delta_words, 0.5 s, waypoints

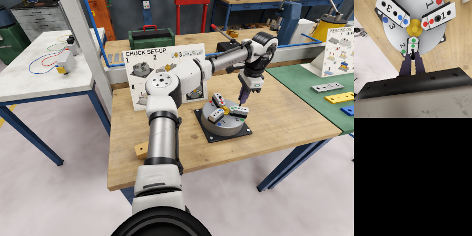R 278 419 517, 0 100 0, -6 0 100, 12. Base. Head -14 46. Camera 578, 0 72 70, 100 0 0

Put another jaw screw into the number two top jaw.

R down 4 tipaway 0 close 11 B500500500 E499500
